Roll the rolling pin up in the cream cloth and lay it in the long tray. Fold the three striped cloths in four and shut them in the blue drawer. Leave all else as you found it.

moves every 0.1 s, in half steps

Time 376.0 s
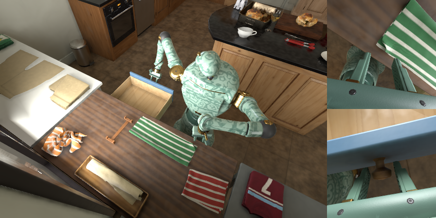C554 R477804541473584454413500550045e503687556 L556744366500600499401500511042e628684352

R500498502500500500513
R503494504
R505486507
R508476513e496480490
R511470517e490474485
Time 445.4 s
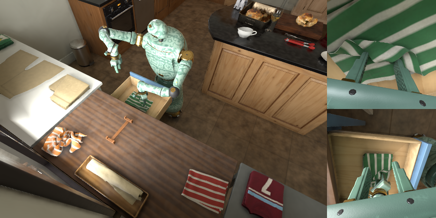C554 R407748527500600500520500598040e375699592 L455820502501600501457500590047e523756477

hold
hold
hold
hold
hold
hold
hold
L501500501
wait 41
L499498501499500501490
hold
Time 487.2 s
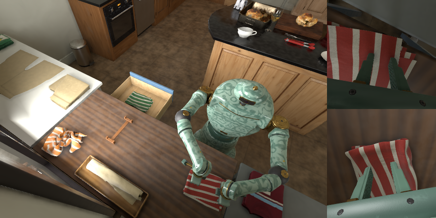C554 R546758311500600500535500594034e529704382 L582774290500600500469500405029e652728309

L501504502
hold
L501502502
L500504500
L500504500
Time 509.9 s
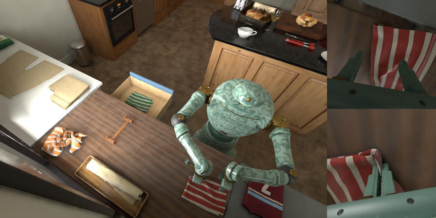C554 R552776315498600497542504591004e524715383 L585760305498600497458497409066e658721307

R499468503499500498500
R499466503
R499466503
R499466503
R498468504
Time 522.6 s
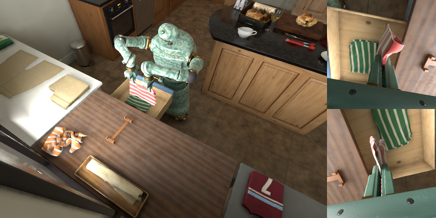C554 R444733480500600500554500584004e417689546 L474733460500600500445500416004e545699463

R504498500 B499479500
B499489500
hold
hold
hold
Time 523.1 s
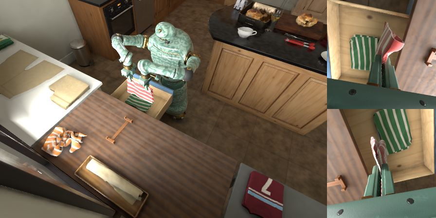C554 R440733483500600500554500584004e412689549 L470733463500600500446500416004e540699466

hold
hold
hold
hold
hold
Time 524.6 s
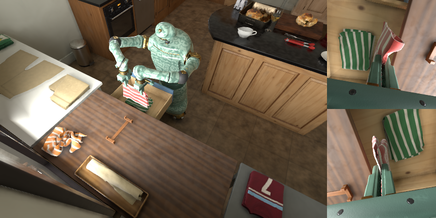C554 R429745481498600496554504584004e405697551 L460745462498600497446496416004e532706467

R481544493495500503500 L482544495495500503500
R486546492496500505500 L488544493495500503500
R492546491496500505500 L492546491495500503500
R494546490495500503500 L494548490495500503500
R495548492495500503500 L495548492493500504500
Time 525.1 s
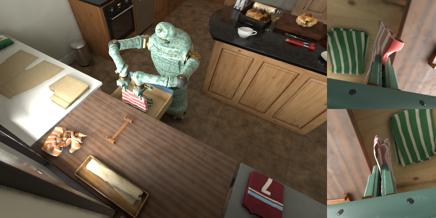C554 R426759479495600492553510584004e403704551 L456759459495600492447490416004e531715466

R495550492495500503500 L495548492493500504500
R496548493495500503500 L497548492495500503500
R494548494495500503500 L498548494495500503500
R494548494495500503500 L497548495495500503500
R497548495495500503500 L497548495495500503500
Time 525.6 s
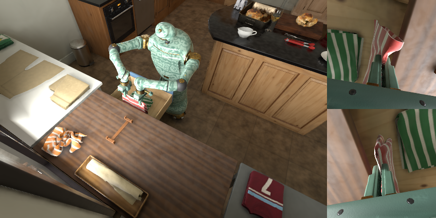C554 R424771477492599488553514584004e401712550 L455771457492599487448485416004e532723465

R498550497497500502500 L498548497
R498550497497500502500 L499548498497502502500
R500548500497500502500 L500548500497502502500
R500548504495500503500 L503548501497500502500
R503546508495500503500 L504546507495500503500
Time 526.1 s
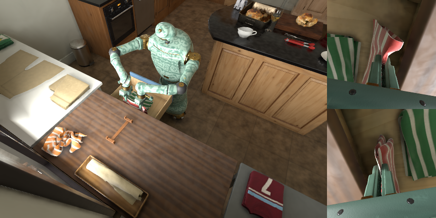C554 R424785476491598485553518583004e400720550 L455785457491598485448482417004e533732465

R508544512495500503500 L509544513493500504500
R512542519493500504500 L513542520492500505500
R515536524490500506500 L516536525492500505500
R517532530489500509500 L518532529490502506500
R519530530491500508500 L519530530490502506500e522510493
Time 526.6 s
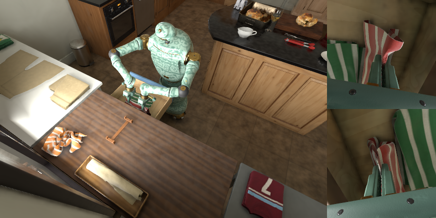C554 R428797482485596477551528581004e397726553 L458797463485596476448472419004e538740464

R519530530490500506500 L520528532490500506500e518506495
R519530530490500506500 L520526532490500506500
R520530532490500506500 L520528535490500506500
R520528532490500506500 L520528532490500506500
R520528532490500506500 L520528532490500506500
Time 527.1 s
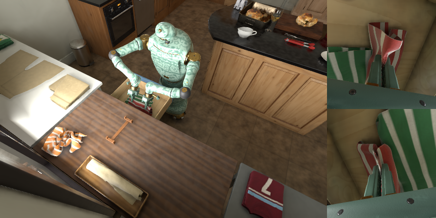C554 R433804489480593468550537578004e395731556 L463804470480593468450463422004e542743463

R520528532490500506500e499512503 L520526532490500506500
R516520525492500505500 L516520525492500505500e503506501
R511514517495500503500 L511514517e499496498
R504506510 L505506508498500501500e499494498
hold
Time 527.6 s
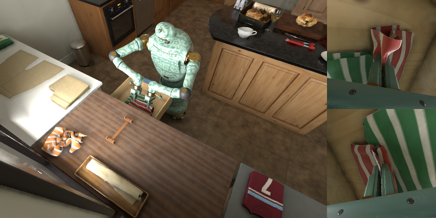C554 R436809495477590463548544576004e395734557 L467809476477590463452456424004e543745463

hold
L500498500
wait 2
R502500503 L502498503
R504502507 L504500507
R505504508501500502500 L505502508
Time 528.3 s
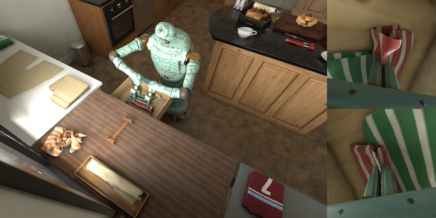C554 R436809496477590463548543576004e395734557 L467809476477590463452456424004e543745464

R506504510 L506504510
R506504510502500499500 L505504511502500499500
R505504511502500499500 L505502511
R505504511 L506502510
R506504510 L506504510
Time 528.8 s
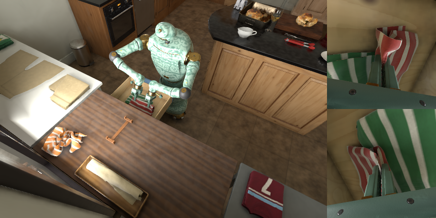C554 R438811498477591464548542577004e395735557 L468811479478590464452457423004e543745464

R506504510502500499500 L506504510503500501500
R506502510 L506502510
R506502510 L506502510
R506502510503500501500 L508502512
R506502510 L508500512502502499500
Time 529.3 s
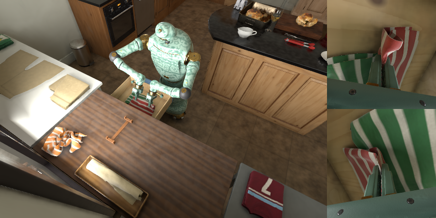C554 R439812501478591466548541577004e396735557 L470812481477591465452458423004e543745464

R506502510 L506500510
R508502512 L506502510502500499500
R506502510502500499500 L506502510
R506502510 L506502510
R506502510 L508502512
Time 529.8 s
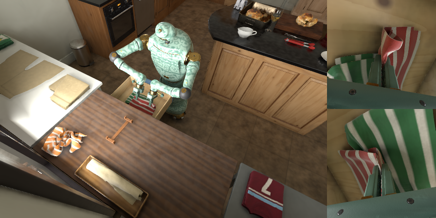C554 R441813503478592467548540578004e396736557 L472813484478592466451460422004e543745464

R506502513502500499500 L508500512502500499500
R508502512 L506500510
R506500510 L506500510502500499500
R506500510502500499500 L508502512
R506500510 L508500512
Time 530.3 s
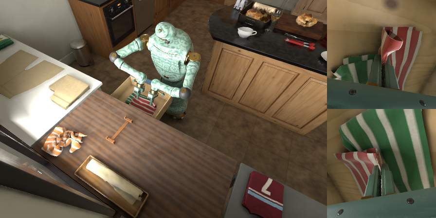C554 R443813506479592468549538578004e395737558 L473813487479592467451461422004e543745464

R506502510 L506500510502500499500
R505500508 L505500508
R503500505
hold
hold
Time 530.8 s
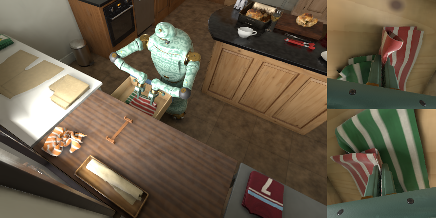C554 R444814508479592468549538578004e396737558 L474813488479593468451462422004e543745464

hold
R501498502502500499510 L500498500500500500510
R501496502503500498500 L500498500501500497500
R501496502504502495526 L501496502502500496516
R502496503504502495500e498492501 L503496505505500497500
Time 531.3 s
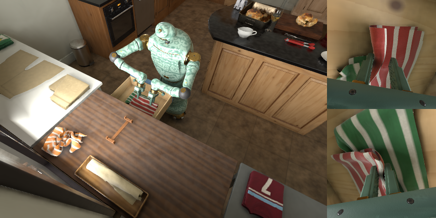C554 R444813508481594470550535579027e395737558 L475813489481593470450464421030e542745464

R504494510507500496523 L507494507507500496506
R509492513510498494500 L510494512510500494500
R512492519512500492500 L512492519512500492500
R514490522513500491500 L514490522513500491500
R515486524515500490500 L514486522515500490500
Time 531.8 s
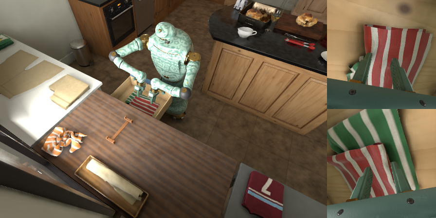C554 R446811512488597480552523582036e395735559 L477811493487597479448476418036e543744463

R514478522515500490500 L514478522515500490500
R513468520515500490500 L513468520515500490500
R510452512515500490500 L509454513515500490500
R504438507517500489503 L503440505517500489503
R498422497515500490500 L497422495515500490500
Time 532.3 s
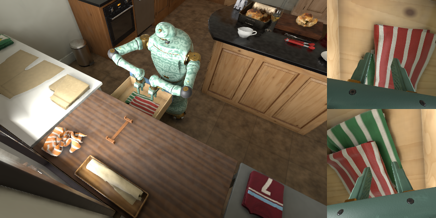C554 R449799516497600494553506584039e393730560 L479799496496600494447493416039e544740462

R491410487513500491500e498444501 L491410487512500492500
R487402480508500495500e502436499 L486404478508500495500
R484398475505500497500 L483400473504500495500
R482394471 L482394471
R483396473 L482396471
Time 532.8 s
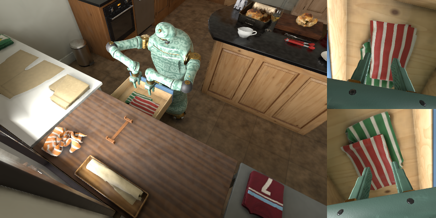C554 R444772509500600500553500585039e393714561 L475772490500600499446500416039e542724461

R486398474 L483400473500500500500
R487408475 L485410476
R487426480 L487424480
R490448485500500500500 L490446485
R495470492 L495472492
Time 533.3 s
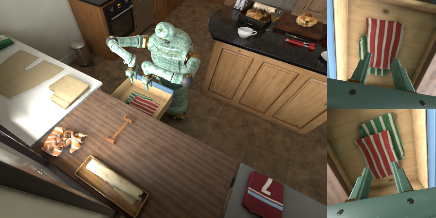C554 R441754504500600500553500585039e396702561 L472753485500600500446500416039e541709463

hold
hold
L501498502
hold
B500505500
B500513499
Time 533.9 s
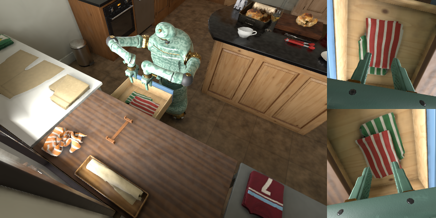C554 R441753503500600500553500585039e397701560 L472752484500600499446500416039e541708463

B501524499
B501533499
B502542499
B502549498
B502556498
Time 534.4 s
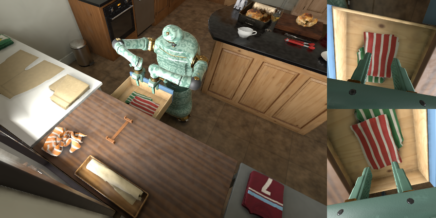C554 R454753495500600500554500584039e413701550 L485752475500600499446500416039e556708452

B502561498
B502566498
B502568498
B502570498
B502569498
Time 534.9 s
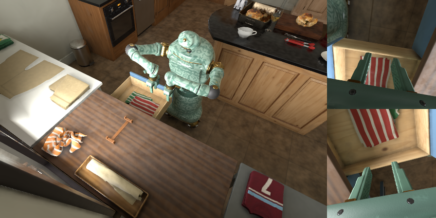C554 R485753474500600500554500584039e442701532 L516752455500600500445500416039e585708433

B502568498
B502566498
B502562498
B502556498
B502549498
